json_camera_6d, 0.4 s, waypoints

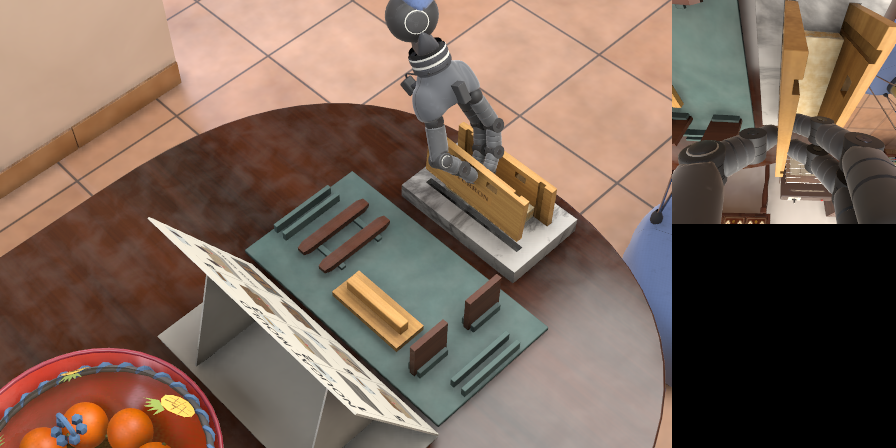R 215 -90 1727, 40 79 45, 72 -58 37, 6, tips 0 -16 176, 15 13 178, -15 13 178. Camera 1469, -5 -61 -79
{"arm": {"position": [0.215, -0.090, 1.727], "rotation": [-0.560, -0.179, 0.809, 0.724, -0.580, 0.373], "gripper": 0.006, "thumb": [0.000, -0.016, 0.176], "index": [0.015, 0.013, 0.178], "middle": [-0.015, 0.013, 0.178]}}

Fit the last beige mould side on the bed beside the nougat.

{"arm": {"position": [0.216, -0.076, 1.746], "rotation": [-0.546, -0.199, 0.813, 0.737, -0.576, 0.354], "gripper": 0.000, "thumb": [0.000, 0.004, 0.167], "index": [0.015, -0.001, 0.171], "middle": [-0.015, -0.003, 0.171]}}
